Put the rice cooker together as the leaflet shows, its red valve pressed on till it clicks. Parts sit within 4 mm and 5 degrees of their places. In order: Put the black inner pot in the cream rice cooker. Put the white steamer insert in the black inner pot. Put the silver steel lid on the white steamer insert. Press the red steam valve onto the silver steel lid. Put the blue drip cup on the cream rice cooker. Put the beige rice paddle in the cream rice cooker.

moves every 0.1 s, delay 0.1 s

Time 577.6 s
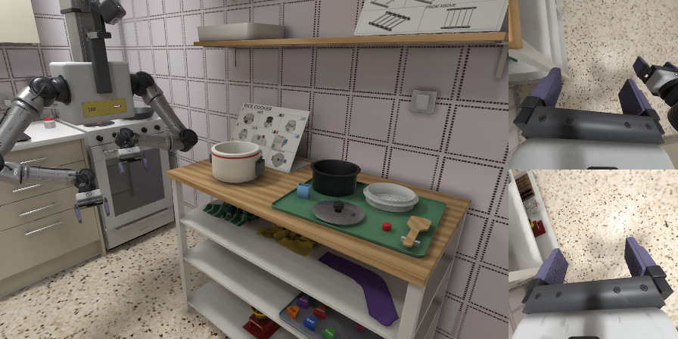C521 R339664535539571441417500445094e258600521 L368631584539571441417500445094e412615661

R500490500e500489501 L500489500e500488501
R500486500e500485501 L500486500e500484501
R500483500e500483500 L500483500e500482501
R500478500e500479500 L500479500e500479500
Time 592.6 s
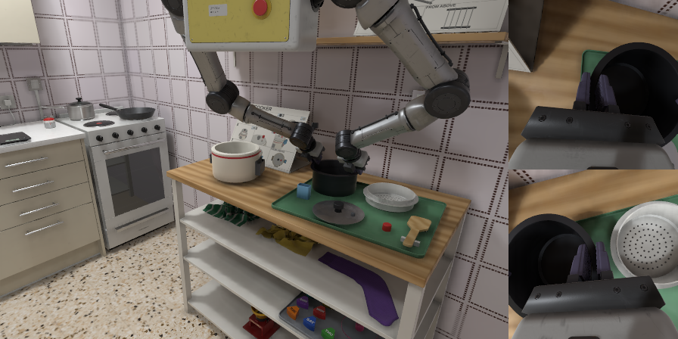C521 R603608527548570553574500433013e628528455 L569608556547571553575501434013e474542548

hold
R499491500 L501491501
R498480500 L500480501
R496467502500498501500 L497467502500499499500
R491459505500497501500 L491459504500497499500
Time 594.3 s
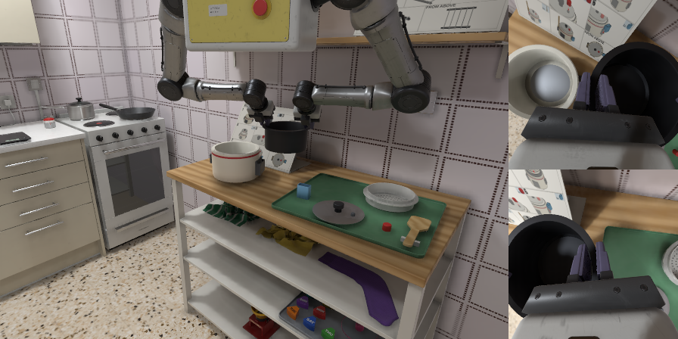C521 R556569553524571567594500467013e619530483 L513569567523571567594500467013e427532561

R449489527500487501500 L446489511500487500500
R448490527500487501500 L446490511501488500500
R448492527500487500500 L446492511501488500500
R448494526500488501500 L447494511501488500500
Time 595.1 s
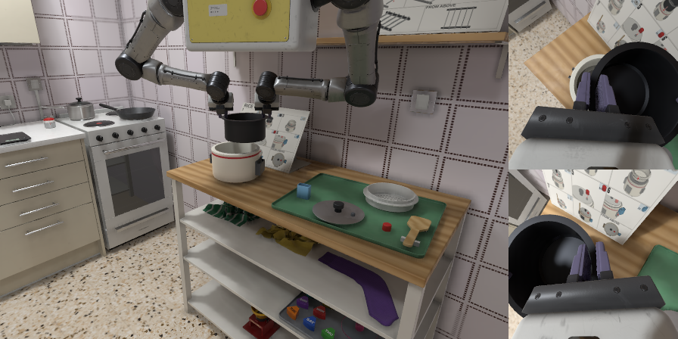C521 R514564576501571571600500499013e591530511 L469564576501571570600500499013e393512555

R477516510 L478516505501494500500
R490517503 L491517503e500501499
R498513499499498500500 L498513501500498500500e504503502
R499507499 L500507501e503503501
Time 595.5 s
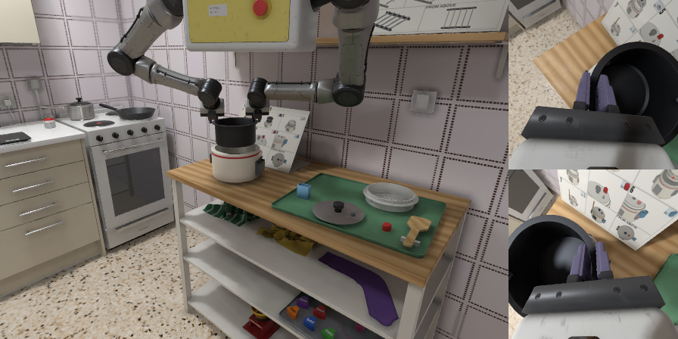C521 R506570580497570571600500505013e582530515 L461571577496571570600500505013e387508552

R499503499 L500502502
hold
hold
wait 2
R500504500 L500503503
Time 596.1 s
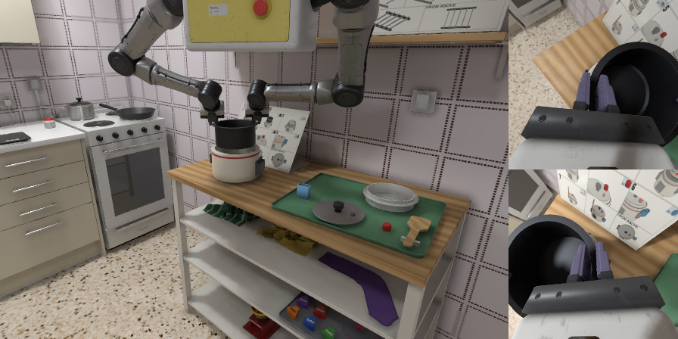C521 R506572580497571571600499505013e582531514 L461572577496571570600500506013e388508553

R500507500 L500507504
R500509500 L501509503
R500510499 L501509502
R500514499 L501513502
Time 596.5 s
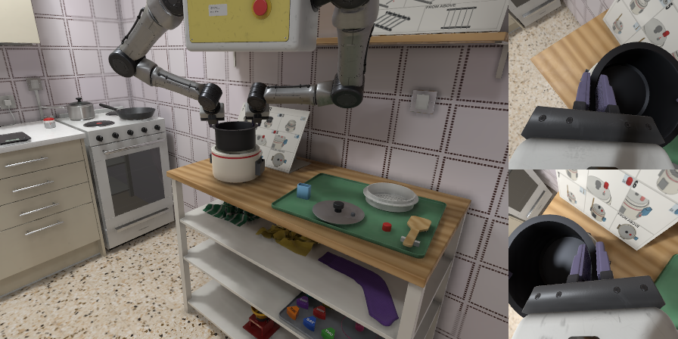C521 R506574581497571571600499505013e581531514 L461575577496571570600500506013e388509552

R499520498 L500519502
R499527498 L500526501
R499531498 L500530501
R500532498 L501532501
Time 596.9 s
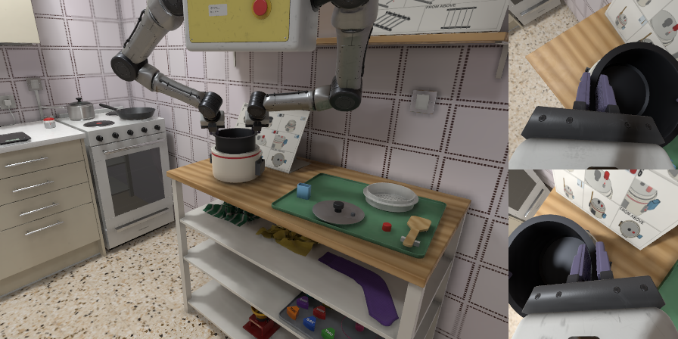C521 R506584581497571571600500505013e579534512 L461584577496571570600500506013e390513551

R499530498 L501529502
R499524498 L500523501
R499517498 L500515501
L501507501
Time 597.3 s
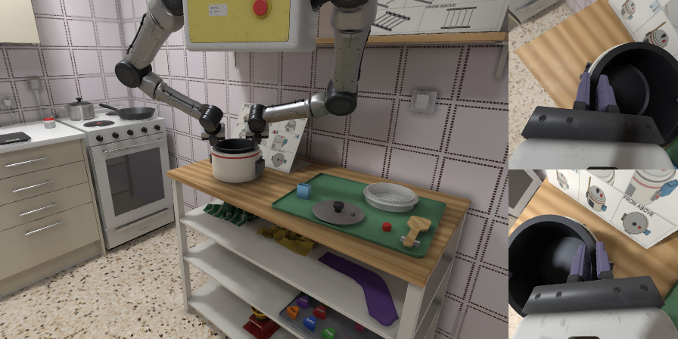C521 R506595581497571571600500505013e575537509 L461596577496571570600500506013e394519549

R500503498 L501502502
hold
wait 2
R499501499500499501515 L501500502500499500515
hold
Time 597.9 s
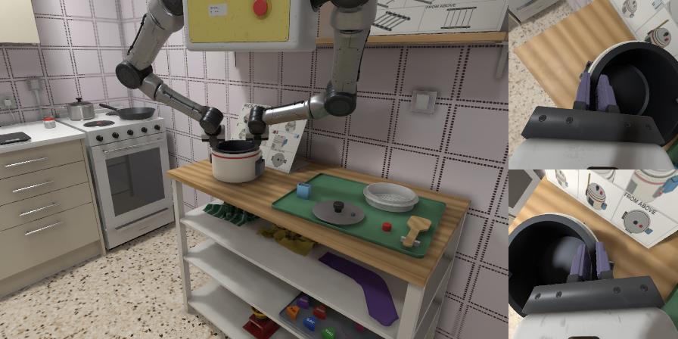C521 R506596581497571571600500505013e574537509 L461596577496571570600500506013e394520549

hold
hold
hold
R502500500
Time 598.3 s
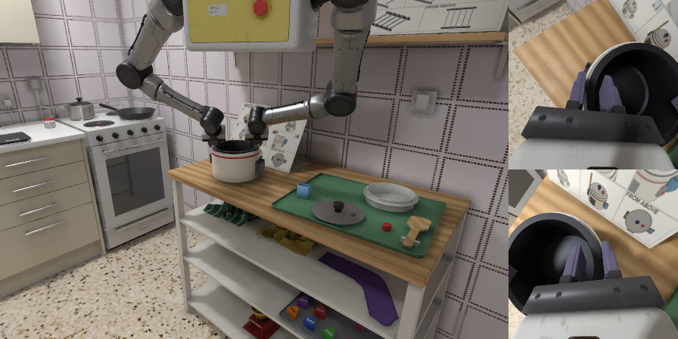C521 R505596580495570571600500506028e574537509 L462596578495571570600500506028e395520549

R501496500 L500495500
R501489500 L500486500
R501480500 L498478495500500500503
R500473501 L495473487
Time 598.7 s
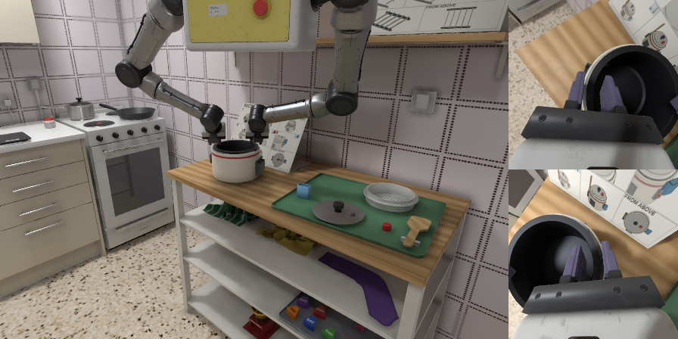C521 R506592580495570571600500506028e577536510 L461591577495571570600500507028e393517550

R500474500499500500514 L492475474500500500512
R500480500 L490483462
R501487500500500500517 L489492460500500500510
R500493500 L491496467e494500492
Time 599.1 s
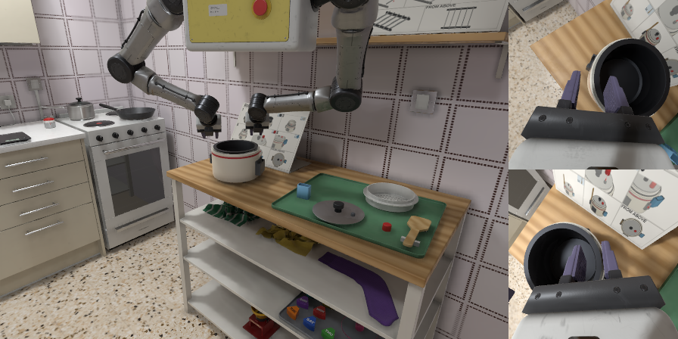C521 R506583580495571570600501506028e580534512 L457583564495571570600500507044e388515546

R500496500 L494497479
L497498488
R500500500 L498500494
L499501497
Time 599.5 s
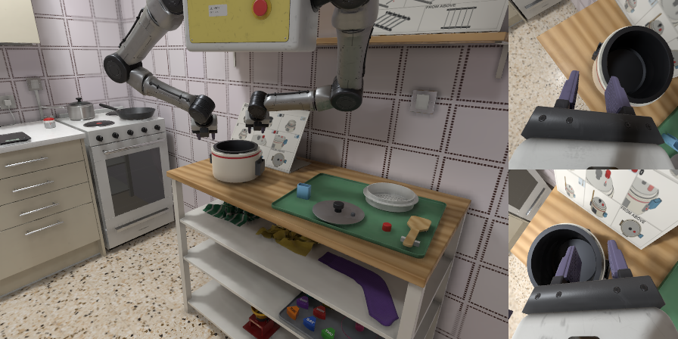C521 R506582580495571570600501506045e580534512 L456583557495571570600500507044e387515544

hold
L500500500
hold
B500499497
B499495489
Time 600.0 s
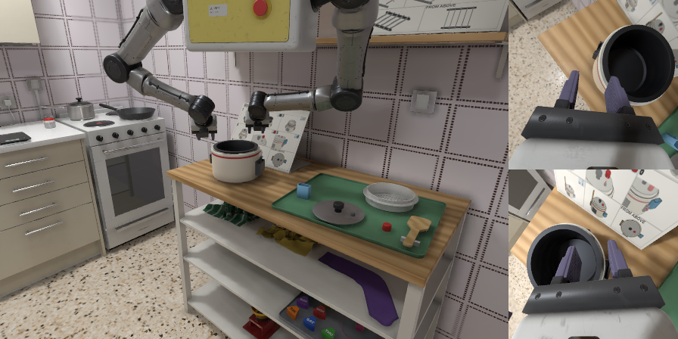C521 R506582580495571570600501506045e580534512 L456583557495571570600500506044e387515545

B497490478
B495484465
B494478454
B493473444
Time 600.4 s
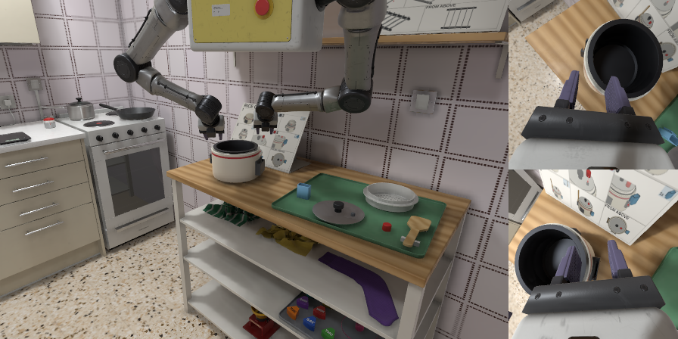C521 R518582577500571571600501499045e585534505 L466583557501571570600500499044e394515549

B493468436
B494464428
B495461423
B497460420
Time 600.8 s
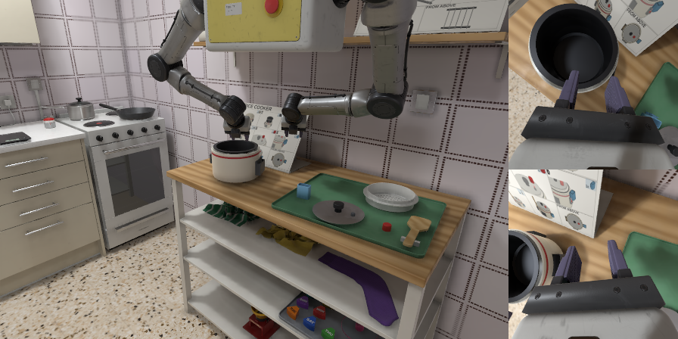C521 R550582563514571569598501480045e601534481 L495583554514571569598500480044e421515558

B500459420
B502459421
B504461423
B506464427
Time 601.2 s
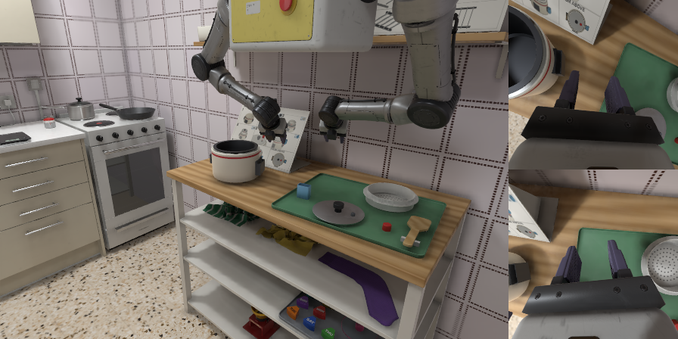C521 R587582540530571564591501458045e617534448 L531583544530571564591500458044e460515566

B508468433
B508472441
B507477451
B507483462
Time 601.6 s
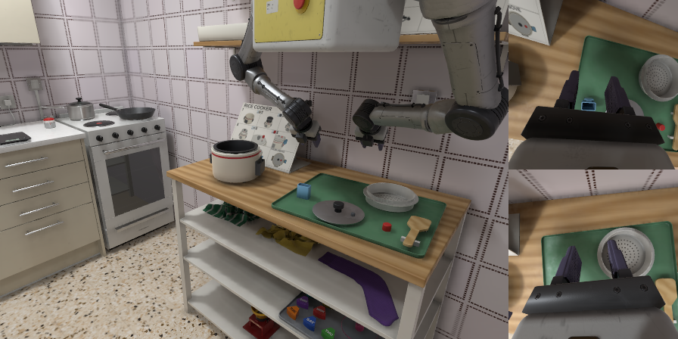C521 R616582516542571557580501440045e627534416 L562583531542571557580500440044e502515567

B506489473
B503494485
hold
hold
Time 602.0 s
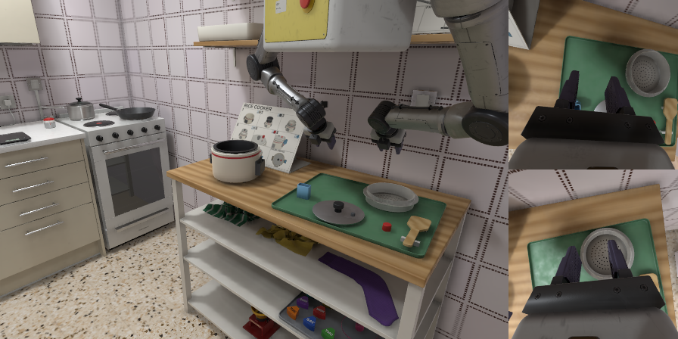C521 R623582510545571554577501436045e629534409 L570583528545571554577500436044e512515566

hold
hold
hold
R504502492 L507504499500501500500
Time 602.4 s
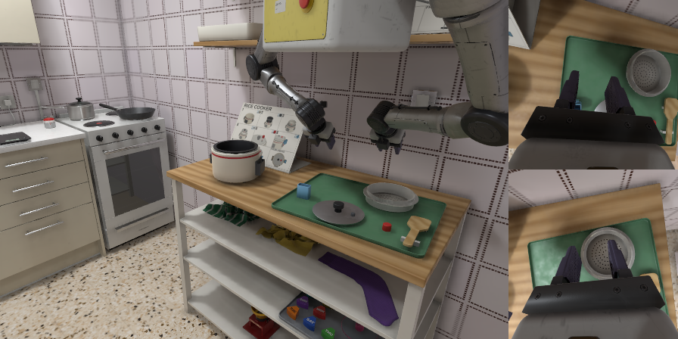C521 R622582510545571554577501436045e629534410 L570583528545571554577500436044e511515566

R509504483 L516509499500503500496
R515506471 L527515496500505500500
R519508465 L535519496500506500491
R522510458 L541523495500507500500
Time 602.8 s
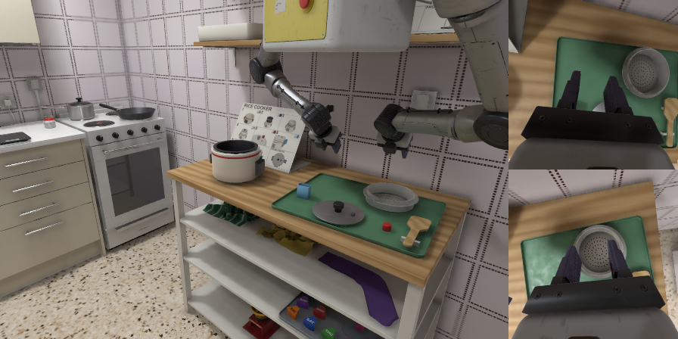C521 R628584500545571554577501436045e633534399 L580589527548571552573500431035e517520564

R524510454 L544525495500508500495
R525510452 L546525494500509499500
R525511453 L546525494500509500496
R525511453 L544524495500508500500
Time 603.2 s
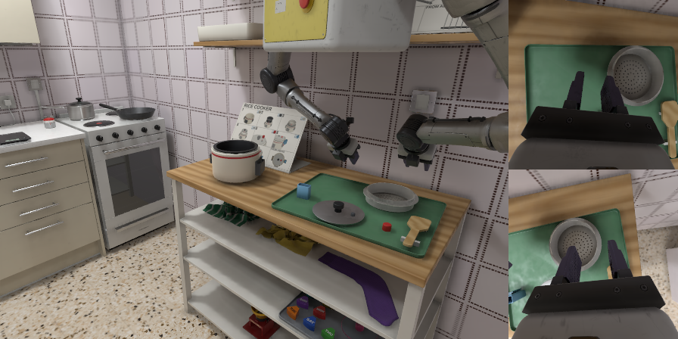C521 R637588483545571554577501436045e637532385 L597598525554570546565500424026e525525560

R525511452 L540523495499508500500
R525511452 L532518496499506500500
R524511453 L524514497500505500500
R524511454 L516509498
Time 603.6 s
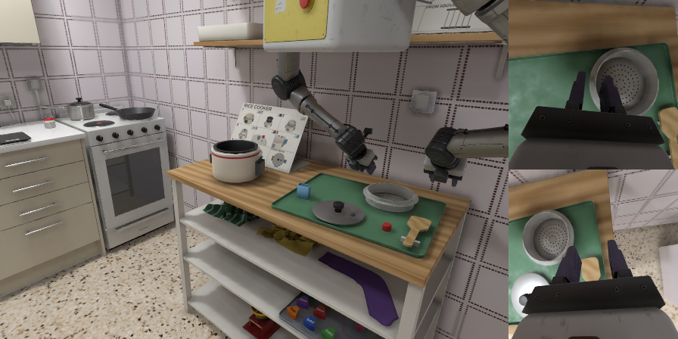C521 R647592463545571554577501436045e640528366 L612607523558571541557500418026e536531555

R523510455 L509506499500502500497
R520509460 Le506499500
R516507469 L502500500
R512505479
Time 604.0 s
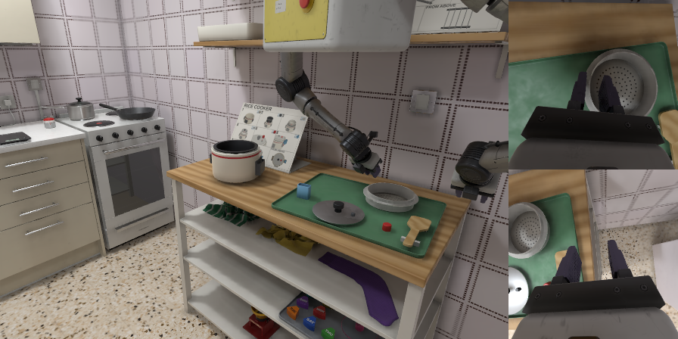C521 R656596445545571554577501436045e640523351 L616609523559571539555500417023e540532553

R508503486
R504502492
hold
hold
